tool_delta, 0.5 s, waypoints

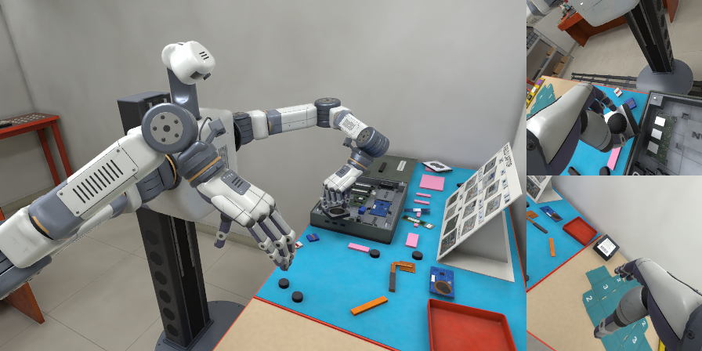R -33 324 439, 0 100 0, 95 0 -33, 96, tips 15 -12 123, 21 106 124, 4 106 125, -13 107 122, -28 104 102. L 195 520 894, 0 100 0, 95 0 32, 29, tips 15 -16 124, 15 -75 126, 6 -45 63, -10 -42 56, -22 -42 51. Base. Camera 628, -2 41 91, 100 5 0

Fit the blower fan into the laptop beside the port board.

R500499500500500500500 L601566516500500420485t501487498i501514497m500500500r499500501l500500500 B500500500
